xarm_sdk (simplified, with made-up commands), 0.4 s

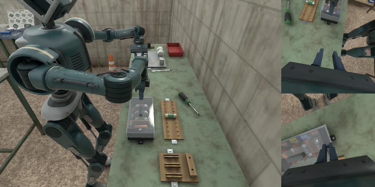R 411 -14 74, 0 0 -100, 12 99 0, 9. L 393 234 153, 0 -57 -82, -100 0 0, 30. Camera 437 -706 623, -3 80 -61, 100 3 -2
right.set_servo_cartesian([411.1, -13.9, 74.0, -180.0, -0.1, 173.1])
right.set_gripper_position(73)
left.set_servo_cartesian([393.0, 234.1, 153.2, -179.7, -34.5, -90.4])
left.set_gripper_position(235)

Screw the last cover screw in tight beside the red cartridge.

right.set_servo_cartesian([411.6, -14.4, 73.0, -179.8, 0.4, 118.2])
right.set_gripper_position(4)
left.set_servo_cartesian([393.3, 234.0, 153.2, -179.7, -34.5, -90.4])
